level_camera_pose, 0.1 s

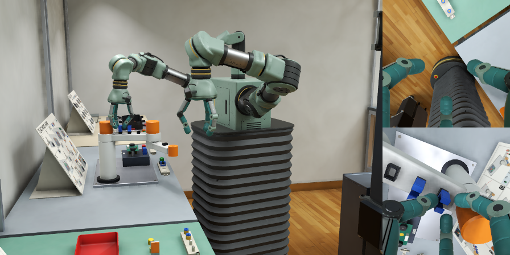R -297 288 1635, -7 100 -2, -100 -7 -2, 25, tips 0 -20 146, 18 10 146, -18 10 147. L 27 223 1187, 0 100 0, -100 0 -10, 62, tips 0 38 146, 34 -19 147, -34 -19 147. Base. Camera 522, 0 18 98, 100 1 0
R426572659493600498400493498025t500500500i500500500m500500500 L507556547500600500400500490062t500500500i500500500m500500500 B500500500

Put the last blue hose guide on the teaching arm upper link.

R427566660494600498400494502030t500497500i502501500m498501500 L507556547500600500400500490061i500500499m500501500
